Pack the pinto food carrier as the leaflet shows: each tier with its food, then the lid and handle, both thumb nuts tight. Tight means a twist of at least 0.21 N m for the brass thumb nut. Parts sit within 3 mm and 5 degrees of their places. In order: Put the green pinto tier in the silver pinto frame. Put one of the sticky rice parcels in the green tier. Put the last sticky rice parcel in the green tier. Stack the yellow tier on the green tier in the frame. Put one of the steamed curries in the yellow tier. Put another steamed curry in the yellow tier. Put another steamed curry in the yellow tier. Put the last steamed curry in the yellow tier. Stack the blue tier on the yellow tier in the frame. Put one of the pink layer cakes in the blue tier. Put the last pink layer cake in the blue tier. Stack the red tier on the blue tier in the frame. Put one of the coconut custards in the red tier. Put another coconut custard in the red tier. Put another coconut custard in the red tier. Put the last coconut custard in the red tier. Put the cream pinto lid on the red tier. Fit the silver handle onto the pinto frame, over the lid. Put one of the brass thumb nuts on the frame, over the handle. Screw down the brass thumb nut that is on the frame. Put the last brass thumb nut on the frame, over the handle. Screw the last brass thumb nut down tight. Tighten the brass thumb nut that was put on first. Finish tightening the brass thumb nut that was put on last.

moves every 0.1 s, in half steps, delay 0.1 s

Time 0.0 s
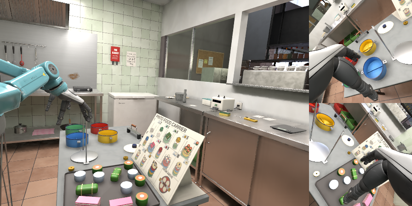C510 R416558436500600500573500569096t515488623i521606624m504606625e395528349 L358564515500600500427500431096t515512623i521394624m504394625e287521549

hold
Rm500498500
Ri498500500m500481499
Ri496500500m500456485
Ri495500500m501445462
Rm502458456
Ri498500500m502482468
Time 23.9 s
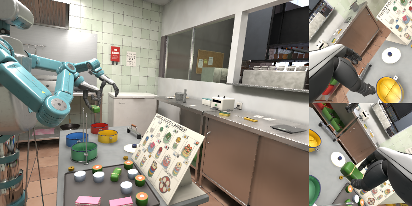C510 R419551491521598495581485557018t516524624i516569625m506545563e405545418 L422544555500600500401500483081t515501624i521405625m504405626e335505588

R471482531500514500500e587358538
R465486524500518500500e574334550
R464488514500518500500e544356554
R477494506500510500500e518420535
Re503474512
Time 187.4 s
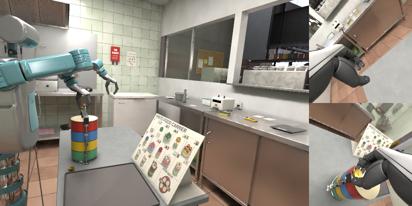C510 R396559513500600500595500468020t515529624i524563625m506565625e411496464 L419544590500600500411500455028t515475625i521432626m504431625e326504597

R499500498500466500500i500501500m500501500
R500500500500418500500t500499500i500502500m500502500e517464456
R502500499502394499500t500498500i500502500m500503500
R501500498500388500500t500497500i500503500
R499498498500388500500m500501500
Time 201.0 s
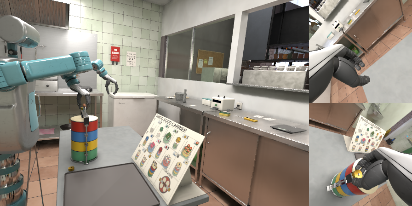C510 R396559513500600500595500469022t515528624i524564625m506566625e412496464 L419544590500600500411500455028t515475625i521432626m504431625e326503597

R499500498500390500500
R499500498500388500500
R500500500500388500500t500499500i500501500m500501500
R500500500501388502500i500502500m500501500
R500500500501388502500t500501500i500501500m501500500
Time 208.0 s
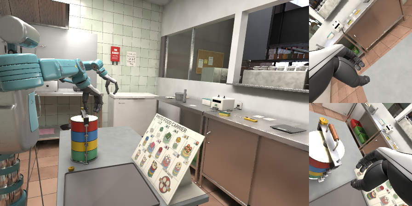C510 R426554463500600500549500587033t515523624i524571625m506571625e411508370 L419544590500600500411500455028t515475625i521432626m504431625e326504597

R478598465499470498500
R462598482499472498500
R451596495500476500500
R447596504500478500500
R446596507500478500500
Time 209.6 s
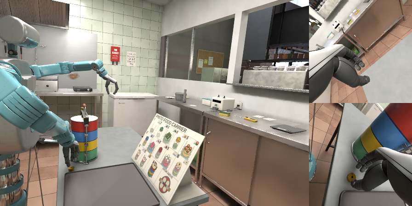C510 R403616458500600500505500600033t515523624i524571625m506571625e411532372 L419544590500600500411500455028t515475625i521432626m504431625e326504597

R500528500
R500534500
R500530500t500502500i500498500m500497500
R500520500t500505500i500493500m500495500
Ri500491500m500495500
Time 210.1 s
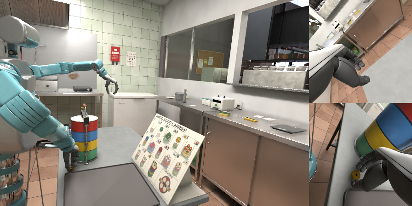C510 R403623458500600500505500600033t515523624i524571625m506570625e411535374 L419544590500600500411500455028t515475625i521432626m504431625e326504597

R500502500t500504500i500496500m500495500
Rt500503500i500496500m500495500
Ri500499499m500499499
Rt501507498i499497499m500498498
Rt501512497i499495499m500496498
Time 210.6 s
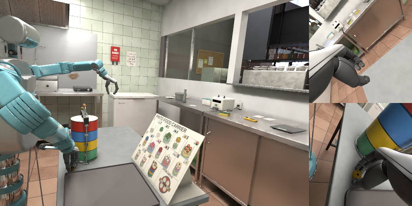C510 R403624458500600500505500600022t515527624i524564625m506564626e411536374 L419544590500600500411500455028t515475625i521432626m504431625e326504597

Ri499494499
Rt501511497i499492498m500494498
Rt501511497
hold
hold
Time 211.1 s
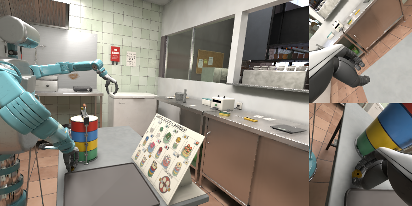C510 R403624458500600500505500600020t515529624i524564625m507563625e411536374 L419544590500600500411500455028t515475625i521432626m504431625e326504597

R500474500
R502446499
R510420497500502500500
R519404495500504500500e490438472
R529398492500506500500e483438469
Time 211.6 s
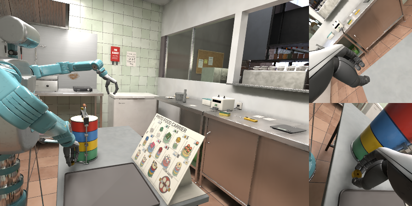C510 R404614458501600500506500600020t515529624i524564625m507563625e410530371 L419544590500600500411500455028t515475625i521432626m504431625e326504597

R535398492500506500500e475454470
R537400490499506502500
R537400490501506502500
R535400492500508500500
R534398497500508500500
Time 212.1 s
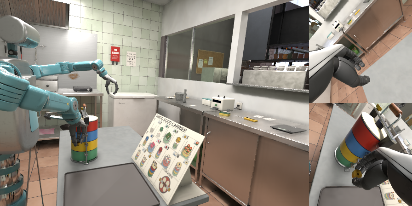C510 R413587455500600500511499599020t515529624i524564625m507563625e403519362 L419544590500600500411500455028t515475625i521432626m504431625e326504597

R530398504498508501500
R525400516498508501500
R514404536500508500500
R502414553500508500500e543456544 Le501500502
R487434572500508500500
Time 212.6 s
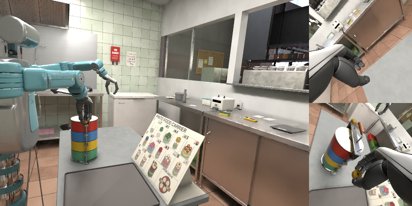C510 R419560458501600500519500598020t515529624i524564625m507563625e405512364 L419544590500600500411500455028t515475625i521432626m504431625e326504597

R475458582500506500500
R475492569500504500500
R485516544
R493516519502502499500t502512497i499492498m499495499
hold
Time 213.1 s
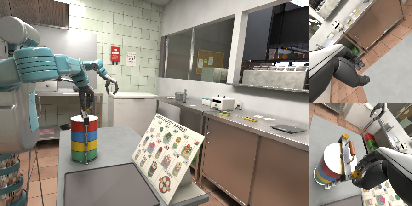C510 R415552476501600499523501597020t515529624i524564625m507563625e417503380 L419544590500600500411500455028t515475625i521432626m504431625e326504597

hold
hold
hold
hold
R500502500
hold
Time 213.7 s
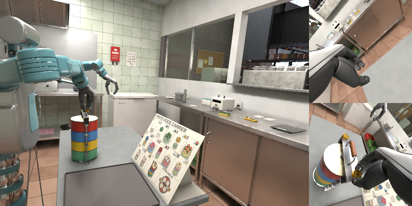C510 R415553476501600500524500597019t515529624i524564625m506563625e417504380 L419544590500600500411500455028t515475625i521432626m504431625e326504597

hold
R502500499
hold
hold
R498506501
R498512501
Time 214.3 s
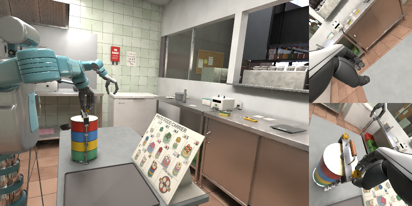C510 R415554476501600500524500597019t515529624i524564625m506563625e417504380 L419544590500600500411500455028t515475625i521432626m504431625e326504597

R498514501
R500512500
R500508500
hold
hold
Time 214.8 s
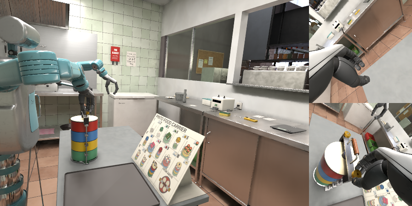C510 R415556476501600500524500597019t515529624i524564625m506563625e417505380 L419544590500600500411500455028t515475625i521432626m504431625e326504597

hold
R500508500
R500516500t501509498i499494498m500498499
R500514500t500503500i500498500m500499500
Rt500499500i500501500m500501500
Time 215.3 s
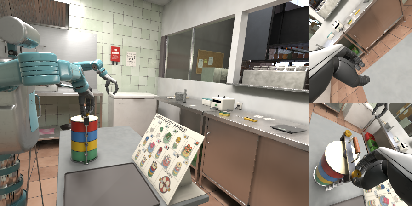C510 R415558476501600500524500597020t515529624i524564625m506563625e418506380 L419544590500600500411500455028t515475625i521432626m504431625e326504597

Rt500499500i500501500m500501500
Rt500498500i500502500m500502500
Rt500498500i500502500m500503500
Rt500494500i500506500m500507500
Ri499507500m500508500
Rt501495500
hold
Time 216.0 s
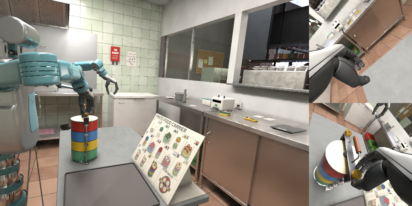C510 R415558476501600500524500597033t514523624i524571626m506570625e418506380 L419544590500600500411500455028t515475625i521432626m504431625e326504597

hold
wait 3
L500498500
R500502500m501500500e498492501 L500494500
Re498488501 L500488500e502512499
L500482500e504514499
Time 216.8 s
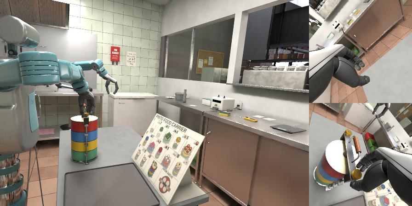C510 R415559476501600500524500597038t515520624i524574626m506573625e418506380 L419543590500600500411500455028t515475625i521432626m504431625e326503597

L498478501e503504497
Re501486502 L500474500e503496495
Re499482502 L500470500e503490495
Re499478502 L500466500e502484493
Re499476502 L500462500e502480493
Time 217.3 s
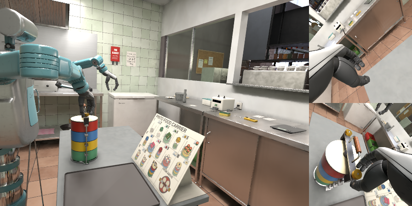C510 R415559476501600500524500597038t515520624i524574626m507573625e417500381 L419535590500600500411500455028t515475625i521432626m504431625e327503596

Re499478504 L500458500e504480493
Re499482504 L500458500e506482492
Re499480504 L500458500e504478491
Re499476504 L500458500e504474491
Re499476504 L500458500e504472491
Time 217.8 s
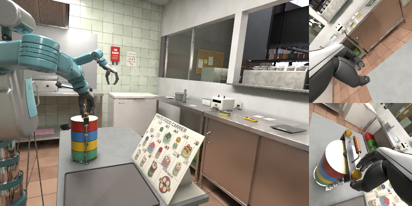C510 R415559476501600500524500597038t515520624i524574626m507573625e417496382 L419524590500600500411500455028t515475625i521432626m504431625e328498594

Re500476506 L502460499e504474491
Re500478506 L500462500e504474491
Re498476507 L500464500e502474491
Re498476507 L500468500e502474491
R500498500e500480506 L500472500e502480493
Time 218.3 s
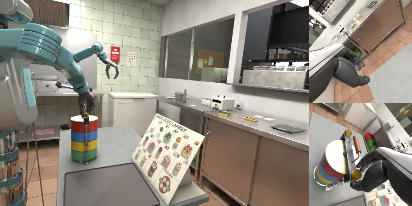C510 R415559476501600500524500597038t515520624i524574626m507573625e416488384 L419513590500600500411500455028t515475625i521432626m504431625e329490591

Re499486504 L500478500e505488495
Re499492502 L502484499e505496495
L502486499e507498494
L500492500e507506494
Le505510495
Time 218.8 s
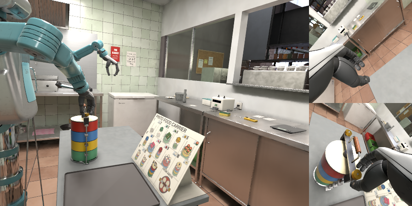C510 R415558476501600500524500597038t515520624i524574626m507573625e416485385 L419509590500600500411500455028t515475625i521432626m504431625e330488590

hold
hold
hold
R500500500501502502500t500501500i500499500m500499500
R498500501t500504499i500497499m500498499
Rt500502500i500497500m500498500
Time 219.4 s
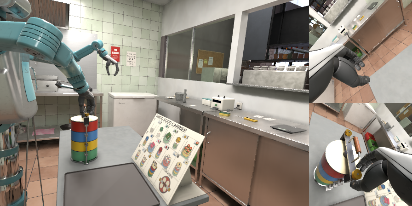C510 R415559476500600500524500597038t515520624i524573626m507573625e416485385 L419509590500600500411500455028t515475625i521432626m504431625e331490589

R498500501500498500500t500504500i500495500m500495500
R500500500i500496500
R500500500500508500500t500504500i500495500m500495500
R500500500498546501500t500504500i500495500m500495500e496542501
R500500500498586501500i500495500m500495500
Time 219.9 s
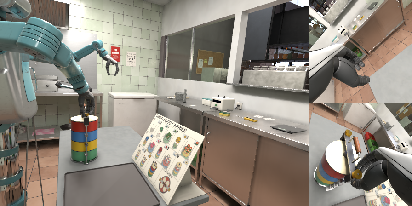C510 R414559476500600500526500596027t516525624i524567625m507567625e416486385 L419509590500600500411500455028t515475625i521432626m504431625e331490589

R500500500500606500500t500504500i500495500m500495500
R501498502501610498500t500504500i500500499m499500500e519548576
R500500500499612498500t500502500i500498499m499497499e521542598
R500500500499612498500t501508498i499495499m499495498e516538612
R500500500499610498500t501513496i499492498m500491496e510528611
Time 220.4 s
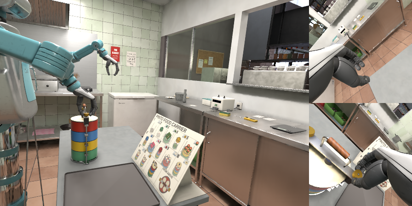C510 R414559476499600500595501530022t515528625i524564625m506565626e420501404 L419509590500600500411500455028t515475625i521432626m504431625e331490589

R498500501498610501500t502515496i498491498e509502609
R500500500498610501500t502516496m500491497e509472608
R500498500498602499500t502512497i499493498m500494498e507456592
R498498499498566499500t501504499i500498499m500498499e502462560
R498498501498520499500t500499500i500501500m500501500e503468526
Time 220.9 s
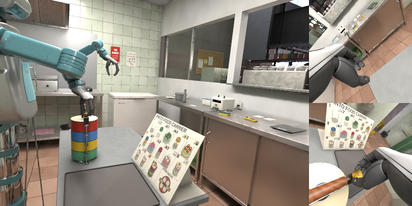C510 R414559476500600501580500440019t515529624i524563625m506564625e421496427 L419509590500600500411500455028t515475625i521432626m504431625e331490589

R500498500498462501500i500502500m500501500e509440502
R500500500500416500500t500498500i500502500m500502500e513428472
R499500498500394500500t500498500i500502500m500502500
R499500498500390500500t500497500i500503500m500503500
R501498498500390500500
